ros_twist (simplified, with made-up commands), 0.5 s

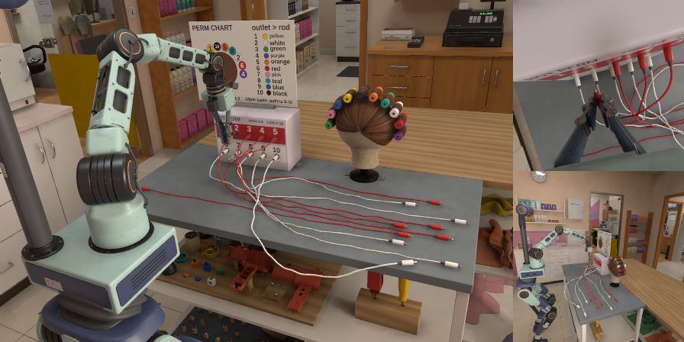R 660 82 139, 16 0 -99, 0 -100 0, 12. Base. Camera -585 -711 702, 79 43 -43, 45 -89 -8

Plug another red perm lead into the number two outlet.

twist: {linear: {x: 0.068, y: -0.001, z: 0.002}, angular: {x: 0.00, y: 0.00, z: 0.00}}
gripper: {position: 0.000}
cmd_vel: {linear: {x: 0.000, y: 0.000}, angular: {z: 0.000}}
